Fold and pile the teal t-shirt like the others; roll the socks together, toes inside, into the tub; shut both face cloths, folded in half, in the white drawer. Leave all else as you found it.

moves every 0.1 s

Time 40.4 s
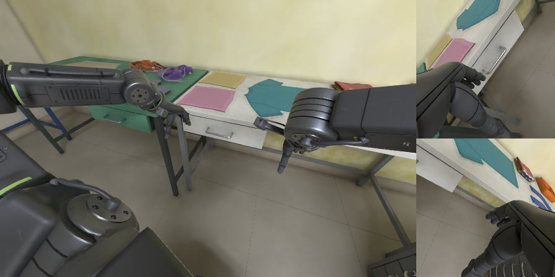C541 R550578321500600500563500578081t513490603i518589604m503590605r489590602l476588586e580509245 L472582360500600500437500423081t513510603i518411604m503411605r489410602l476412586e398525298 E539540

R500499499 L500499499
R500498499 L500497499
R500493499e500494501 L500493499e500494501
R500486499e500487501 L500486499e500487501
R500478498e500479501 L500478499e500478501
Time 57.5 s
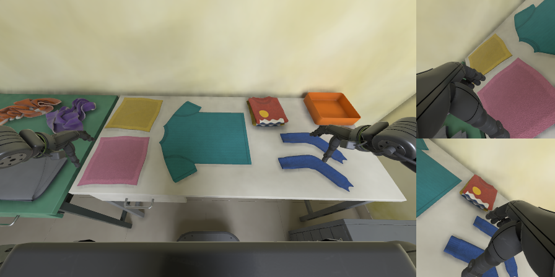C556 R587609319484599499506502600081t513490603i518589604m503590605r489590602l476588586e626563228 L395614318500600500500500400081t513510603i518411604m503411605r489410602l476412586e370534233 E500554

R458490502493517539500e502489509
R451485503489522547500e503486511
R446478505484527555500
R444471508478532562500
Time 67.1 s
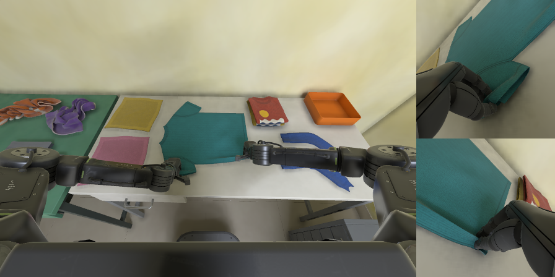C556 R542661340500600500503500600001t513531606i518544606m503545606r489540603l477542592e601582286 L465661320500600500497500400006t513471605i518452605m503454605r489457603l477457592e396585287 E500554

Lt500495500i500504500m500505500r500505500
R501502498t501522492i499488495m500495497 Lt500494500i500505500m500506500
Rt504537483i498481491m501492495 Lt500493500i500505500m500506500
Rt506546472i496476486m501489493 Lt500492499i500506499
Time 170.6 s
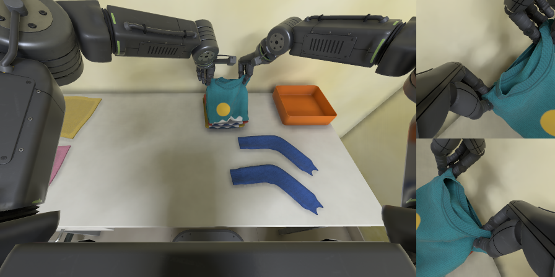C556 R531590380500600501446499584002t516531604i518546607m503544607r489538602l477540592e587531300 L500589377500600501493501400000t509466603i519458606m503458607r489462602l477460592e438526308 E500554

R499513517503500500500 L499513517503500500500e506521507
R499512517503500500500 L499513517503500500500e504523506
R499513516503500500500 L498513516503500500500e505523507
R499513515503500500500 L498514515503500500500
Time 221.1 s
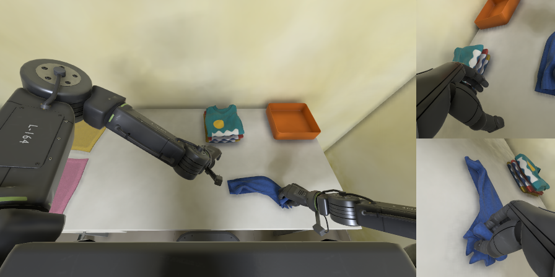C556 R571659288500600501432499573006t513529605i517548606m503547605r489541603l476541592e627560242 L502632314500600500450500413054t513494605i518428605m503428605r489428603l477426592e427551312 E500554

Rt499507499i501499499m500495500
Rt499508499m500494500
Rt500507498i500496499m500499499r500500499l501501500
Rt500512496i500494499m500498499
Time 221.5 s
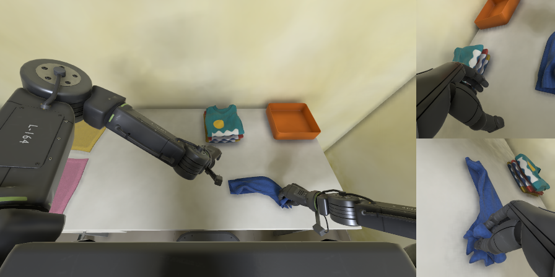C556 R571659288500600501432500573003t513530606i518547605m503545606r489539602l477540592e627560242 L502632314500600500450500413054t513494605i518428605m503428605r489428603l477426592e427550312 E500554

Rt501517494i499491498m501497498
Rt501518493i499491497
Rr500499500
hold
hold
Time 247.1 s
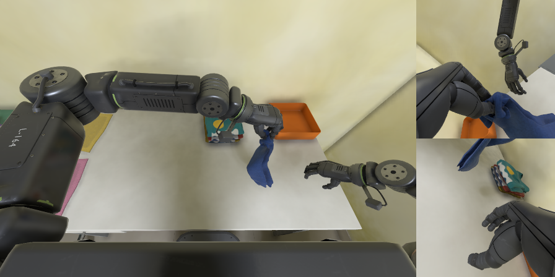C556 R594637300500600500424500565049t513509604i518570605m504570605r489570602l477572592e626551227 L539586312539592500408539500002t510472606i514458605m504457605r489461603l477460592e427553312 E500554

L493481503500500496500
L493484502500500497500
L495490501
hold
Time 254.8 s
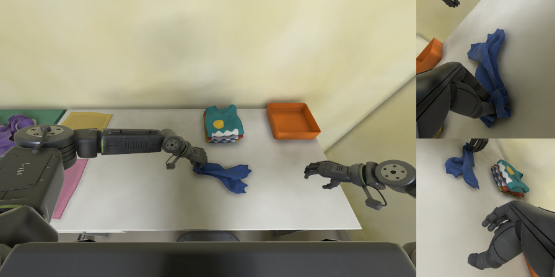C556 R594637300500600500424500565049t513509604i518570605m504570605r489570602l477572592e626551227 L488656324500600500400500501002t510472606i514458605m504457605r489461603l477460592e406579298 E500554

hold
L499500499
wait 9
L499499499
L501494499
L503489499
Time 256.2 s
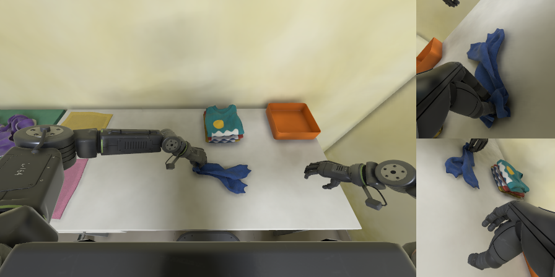C556 R594637300500600500424500565049t513509604i518570605m504570605r489570602l477572592e626551227 L488656324500600499400500501002t510472606i514458605m504457605r489461603l477460592e406578298 E500554

L506483499
L507479499
L509476500e502485507
L510473499
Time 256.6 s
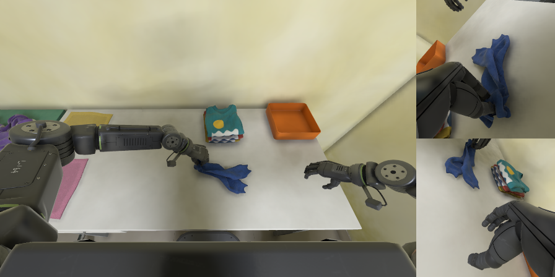C556 R594637300500600500424500565049t513509604i518570605m504570605r489570602l477572592e626551227 L491650324500600500400500501002t510472606i514458605m504457605r489461603l477460592e406575299 E500554

L511471499
L511469499
L512467499
L514465499
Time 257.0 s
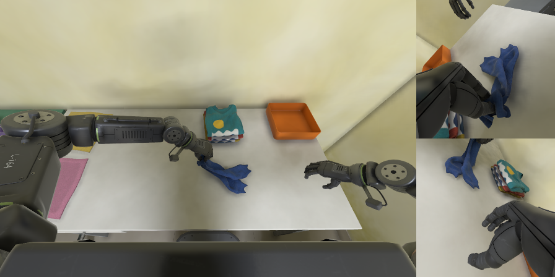C556 R594637300500600500424500565049t513509604i518570605m504570605r489570602l477572592e626551227 L494641324500600500400500501002t510472606i514458605m504457605r489461603l477460592e407570301 E500554

L515464499
L517463499
L517462499500500499500
L518461498500500498500e509480508
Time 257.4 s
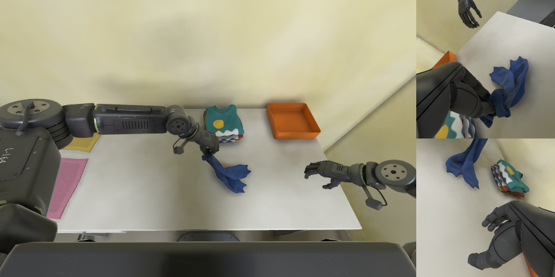C556 R594637300500600500424500565049t513509604i518570605m504570605r489570602l477572592e626551227 L500628323500600500400500501002t510472606i514458605m504457605r489461603l477460592e409565304 E500554

L518461498
L518461498500500498500
L517461498500500498500
L516460498
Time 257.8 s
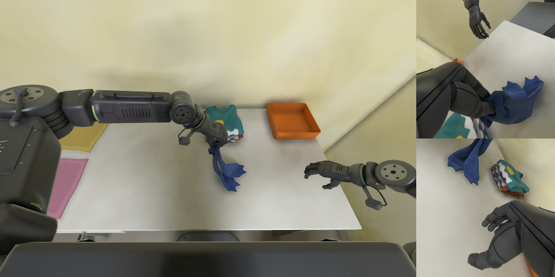C556 R594637300500600500424500565049t513509604i518570605m504570605r489570602l477572592e626551227 L506616323502600500400502501002t510472606i514458605m504457605r489461603l477460592e412558306 E500554

L514460498500500498500
L512460498500500498500
L510461498500500498500e504481502
L508461498500500498500
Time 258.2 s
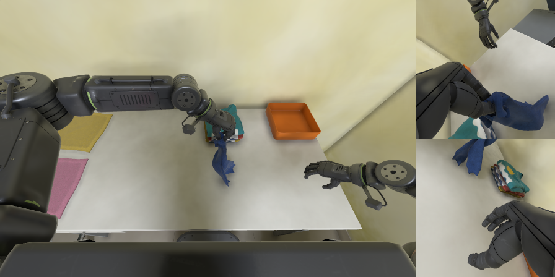C556 R594637299500600500424500565049t513509604i518570605m504570605r489570602l477572592e626551227 L511603323504600500400504501002t510472606i514458605m504457605r489461603l477460592e414553307 E500554

L505462498500500498500
L503463498500500497500
L501464498
L499466498500500498500
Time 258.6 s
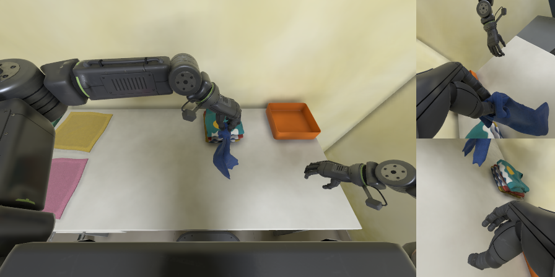C556 R594637300500600500424500565049t513509604i518570605m504570605r489570602l477572592e626551227 L513590323507600500400507501002t510472606i514458605m504457605r489461603l477460592e414547307 E500554

L498467499500500498500
L498469499e499486498
L497472499500500498500e497486497
L497474498e497487497
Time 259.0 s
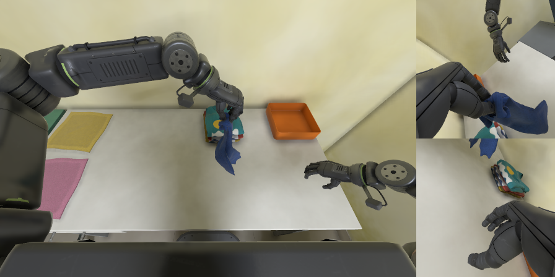C556 R594637300500600500424500565049t513509604i518570605m504570605r489570602l477572592e626551227 L512580323509600500400509501002t510472606i514458605m504457605r489461603l477460592e414543306 E500554

L497478498
L497481499500500499500
L498487499
L498493499
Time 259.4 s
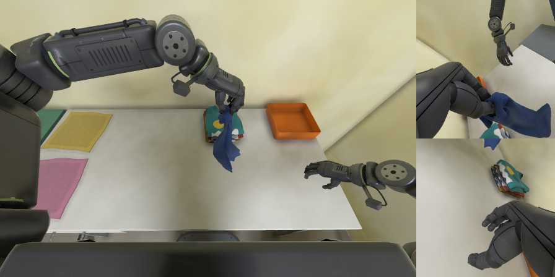C556 R594637300500600500424500565049t513509604i518570605m504570605r489570602l477572592e626551227 L512574322510600500400510501002t510472606i514458605m504457605r489461603l477460592e413540306 E500554

hold
hold
hold
hold
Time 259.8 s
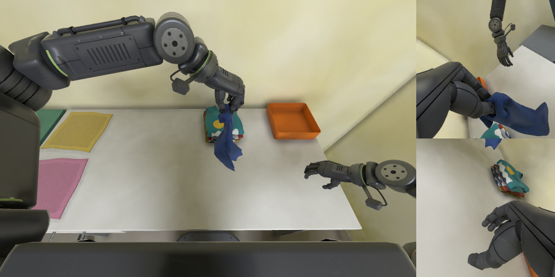C556 R594637300500600500424500565049t513509604i518570605m504570605r489570602l477572592e626551227 L512573322510599500401510501002t510472606i514458605m504457605r489461603l477460592e413540306 E500554

hold
hold
hold
hold
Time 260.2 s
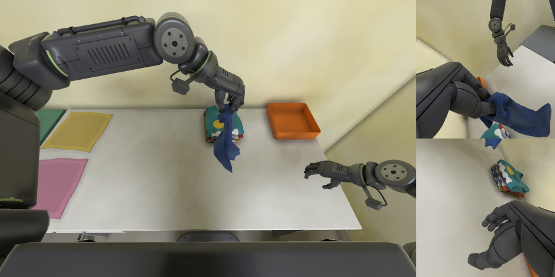C556 R594637300500600500424500565049t513509604i518570605m504570605r489570602l477572592e626551227 L512573322510599500401510501002t510472606i514458605m504457605r489461603l477460592e413540306 E500554

hold
hold
hold
hold
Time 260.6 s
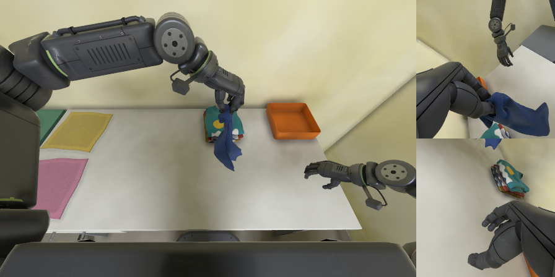C556 R594637300500600500424500565049t513509604i518570605m504570605r489570602l477572592e626551227 L512573322510599500401510501002t510472606i514458605m504457605r489461603l477460592e413540306 E500554

hold
hold
hold
hold
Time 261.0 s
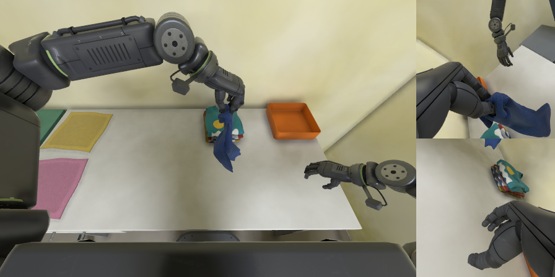C556 R594637300500600500424500565049t513509604i518570605m504570605r489570602l477572592e626551227 L512573322510599500401510501002t510472606i514458605m504457605r489461603l477460592e413540306 E500554

hold
hold
hold
hold
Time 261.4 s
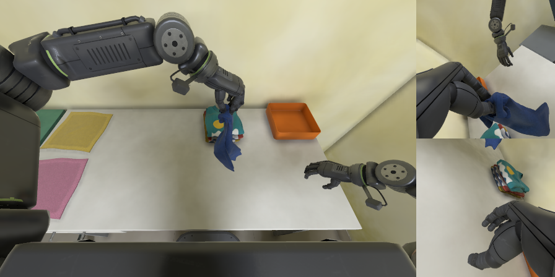C556 R594637300500600500424500565049t513509604i518570605m504570605r489570602l477572592e626551227 L512573322510599500401510501002t510472606i514458605m504457605r489461603l477460592e413540306 E500554

hold
hold
hold
hold
R499500500500501500500
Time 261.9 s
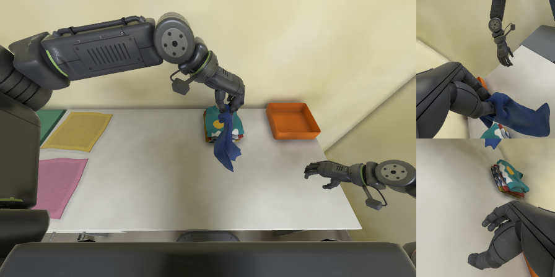C556 R594637300500600500424500565049t513509604i518570605m504570605r489570602l477572592e626551227 L512573322510599500401510501002t510472606i514458605m504457605r489461603l477460592e413540306 E500554

R500500502499504500500
R501501506499508499500
R501502510499512499500
R500503514499516500500
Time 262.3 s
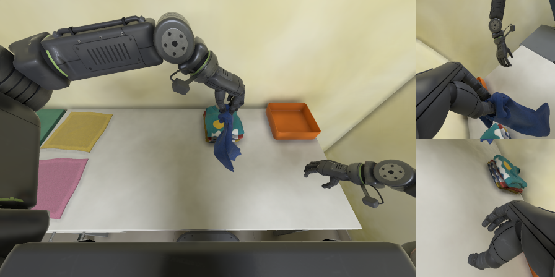C556 R595638301501600499429501570049t513509604i518570605m504570605r489570602l477572592e626551229 L512573322510599500401510501002t510472606i514458605m504457605r489461603l477460592e413540306 E500554

R498503518500520502500
R495502522501523505500
R491500525503524509500
R486497528504525513500
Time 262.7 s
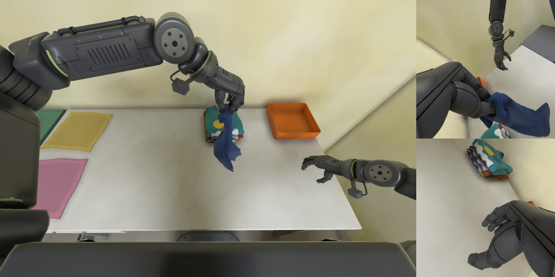C556 R594639308496600500447498585049t513509604i518570605m503570605r489570602l477572592e627552232 L512573322510599500401510501002t510472606i514458605m504457605r489461603l477460592e413540306 E500554

R480495529505525518500e500505518 Le502500500
R473492529506524523500e500508519
R466489526505521528500e500510518
R460486522504518533500
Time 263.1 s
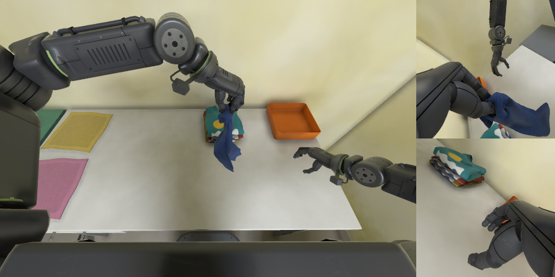C556 R586637318474596509474484595049t513509604i518570605m504570605r489570602l477572592e627554238 L512573322510599500401510501002t510472606i514458605m504457605r489461603l477460592e413540306 E500554

R456483517502514536500
R454482510499511539500e498513515 Le500501500
R452481503496506540500e498515513
R453483496492502540500e498518509
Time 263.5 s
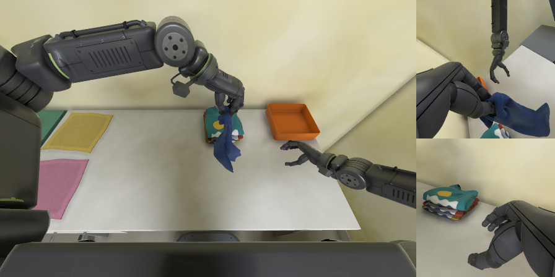C556 R572633323444581516494477597049t513509604i518570605m504570605r489570602l477572592e626559243 L512575322510599500401510501002t510472606i514458605m504457605r489461603l477460592e413541306 E500554

R457482491490499537500e497515508
R462484488488497534500e497515505
R467486486488496530500e497516504
R473489485488495525500e498513502
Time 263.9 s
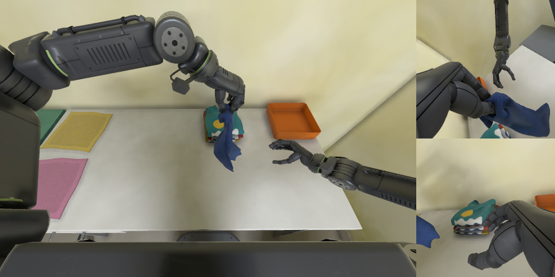C556 R556625320413549506501489599049t513509604i518570605m504570605r489570602l477572592e626562244 L512573322510599500401510501002t510472606i514458605m504457605r489461603l477460592e413540305 E500554

R479491487489495520500e498512501
R485493489492496514500
R490496492494497509500
hold
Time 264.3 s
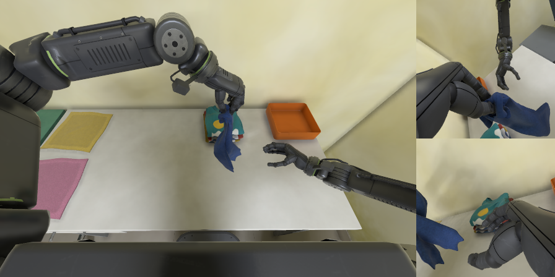C556 R550622316405532498497499600049t513509604i518570605m504570605r489570602l477572592e625566245 L512573322510599500401510501002t510472606i514458605m504457605r489461603l477460592e413540306 E500554

hold
R499499499
hold
hold
R496500499t500497500i500503500m500503500r500503500l500503500
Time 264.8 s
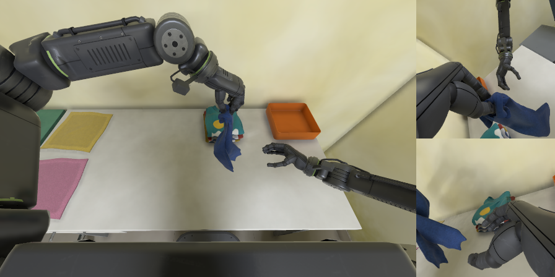C556 R550622316405531496496500600049t513509604i518570606m503570605r489570602l477572592e625566245 L512573322510599500401510501002t510472606i514458605m504457605r489461603l477460592e413540306 E500554

R493501499t500491500i500509500m500508500r500509500l501506499
R491502499t500486500i500514500m500514500r500512500l500509497
R490503499t500483499i500515499m500517500r500517500l500511495
R490503499m500512500l499510495
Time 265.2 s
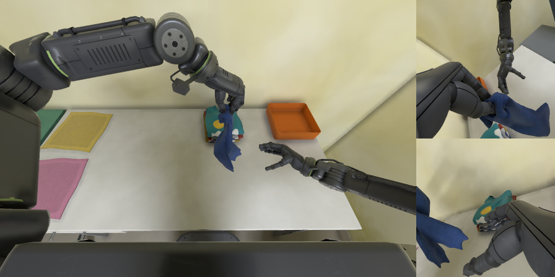C556 R548623316405531496496500600080t513493604i518586605m503586605r489586602l477583588e625567245 L512573322510599500401510501002t510472606i514458605m504457605r489461603l477460592e413540306 E500554

R490503498i500506499
hold
hold
R498500499
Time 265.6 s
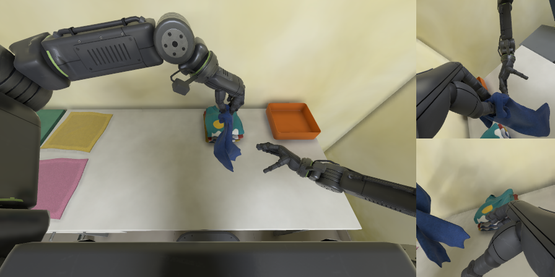C556 R546624316405531496496500600081t513489603i518588605m503589605r489590602l476587586e625569246 L512573322510599500401510501002t510472606i514458605m504457605r489461603l477460592e413540306 E500554

hold
hold
R499499499
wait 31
Rt500498499i500505498m500501499
Rt500491496i500512494m500507496r500504498l500502499
Rt498485492i500517491m500514492r500511494l500507496
